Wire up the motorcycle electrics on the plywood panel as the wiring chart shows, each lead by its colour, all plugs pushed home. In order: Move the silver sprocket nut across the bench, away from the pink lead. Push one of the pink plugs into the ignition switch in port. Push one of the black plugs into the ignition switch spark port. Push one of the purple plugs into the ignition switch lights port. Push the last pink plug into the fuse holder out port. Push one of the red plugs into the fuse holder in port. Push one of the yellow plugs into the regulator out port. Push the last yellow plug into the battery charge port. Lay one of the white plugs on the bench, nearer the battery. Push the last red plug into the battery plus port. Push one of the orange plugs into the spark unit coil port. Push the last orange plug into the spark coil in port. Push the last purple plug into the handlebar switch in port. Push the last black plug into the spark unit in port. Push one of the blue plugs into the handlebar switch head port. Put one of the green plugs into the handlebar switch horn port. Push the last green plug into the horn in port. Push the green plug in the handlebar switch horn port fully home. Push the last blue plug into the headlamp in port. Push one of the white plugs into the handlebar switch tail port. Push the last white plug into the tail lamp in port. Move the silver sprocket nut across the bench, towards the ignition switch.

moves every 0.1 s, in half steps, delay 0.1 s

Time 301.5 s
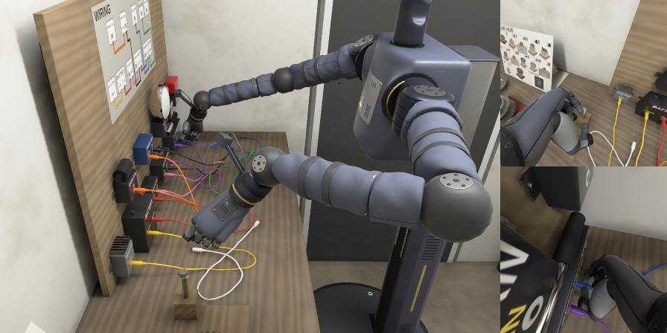C531 R435690609449579466506543590000t514536606i518556609m507545563r490543556l478542551e536621599 L480642415475584548571482568010t517471606i517435608m507457574r490460566l479461559e574587360

R507500503t505519488i504481486
R507500503t505521487i505480485
hold
hold
R505500502t503514492i503486491
R507500503t501503498i501496498
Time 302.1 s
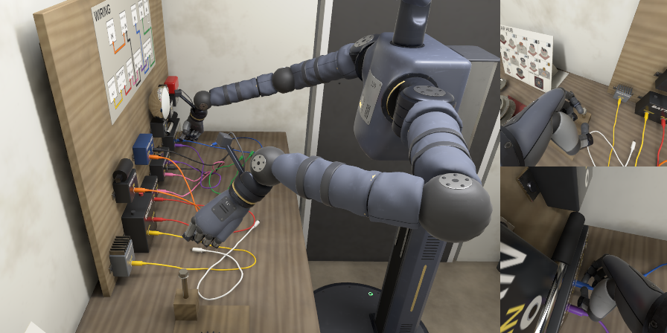C531 R435690609449579466506543590000t515536606i518556609m507545563r490543556l478542550e536621599 L479642415475584548571482568010t517471606i517435608m507457574r490460566l479461559e574587360

Rt500499500i500501500
Rt500497500i500502500
Rt500497500i500504500
Rt500495500i499507499m500500501r500500501l500500501
Rt501493501i499508499m500499505r500498504l501499503
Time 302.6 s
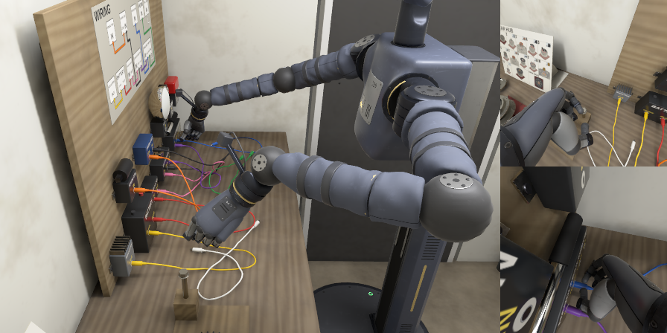C531 R436690610449579466507543590005t515532606i519559609m507545563r490543556l478542550e537621599 L480641415475584548571483568010t517471606i517435608m507457574r490460566l479461559e574587360

Rt502497500i499505499m500498507r500499504l501497504
Rt502500500m500498508r500498506l500499504
Rm499500506l500499502
Rr500500504l501500502
Rr500500502
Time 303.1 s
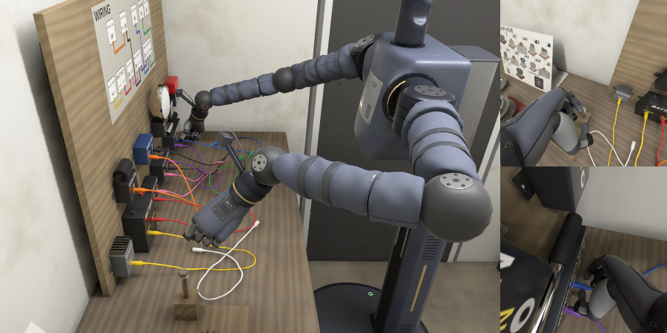C531 R436690610450579466507542590011t517528607i517566608m506543573r490540563l478539556e537621599 L480641415475584548571483568010t517471606i517435608m507457574r490460566l479461559e574587360

Rm500500501r500500502l501500502
Rr500500502
R504498500l500500502
R512490503l500500502
R523480508e526490536
R538472508500498500500e538484552
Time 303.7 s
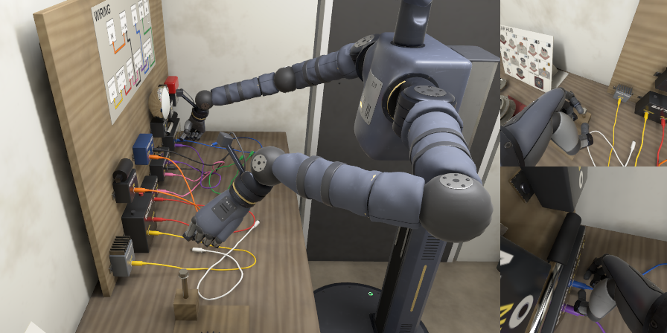C531 R437689610450579466507542590011t517528607i517566608m506543574r490541566l479539559e538621601 L480642415475584548571483568010t517471606i517435608m507457574r490460566l479461559e574587360

R551468499503492499500
R561466477504480500500
R566464455508470501500 L501500498
R560464439510464502500
R552464427508464501500
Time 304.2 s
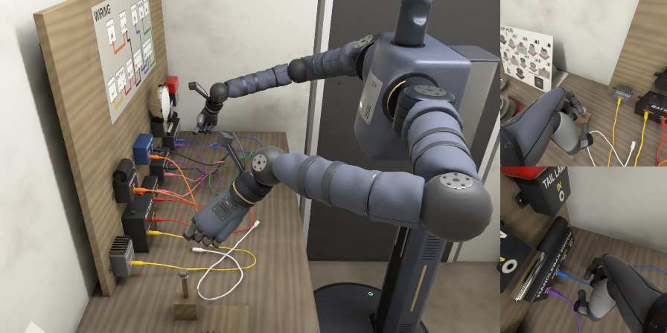C531 R453680605455581463491537592011t517528607i517566608m506543574r490541566l479539559e555615619 L480641415475584548571483568010t517471606i517435608m507457574r490460566l479461559e574587360

R545462419507464503500
R541462413509464504500e519480517
R536462409507468503500
R531464406506470505500
R527464405505472504500
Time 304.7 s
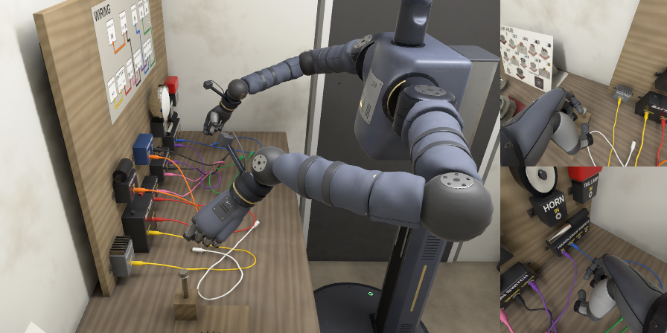C531 R466670581465583457461529587011t517528607i517566608m506543574r490541566l479539559e560612623 L480641415475584548571483568010t517471606i517435608m507457574r490460566l479461559e574586360

R527464405505474504500
R523464405505476504500e475500487
R521466404503478503500
R521466404503482503500
R522466402503482503500
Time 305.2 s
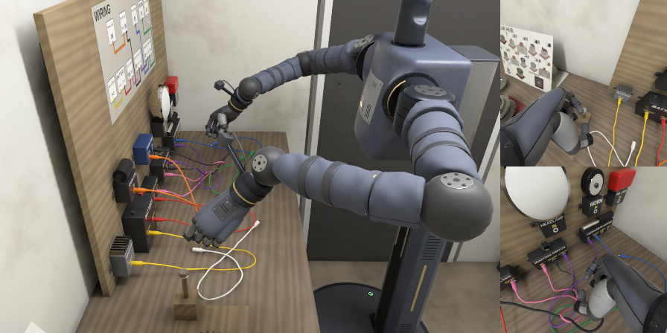C531 R473660555472584453441523577011t517528607i517566608m506543574r490541566l479539559e553613618 L480642415475584548571483568010t517471606i517435608m507457574r490460566l479461559e574586360

R520466402503484503500e451508463
R517466403503486503500
R516468402504486502500
R514468405502488501500
R512472420501490503500e453502448
